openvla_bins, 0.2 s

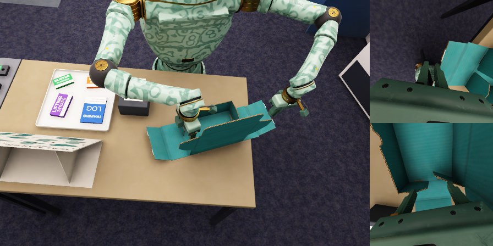R 7 27 1006, -5 47 88, 41 81 -41, 77. L 375 -39 1131, -26 51 82, -91 15 -38, 15. Base. Camera 1745, 6 -46 -88

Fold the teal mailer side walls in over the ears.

128 128 128 128 128 128 179 118 127 119 119 104 140 37 128 128 128
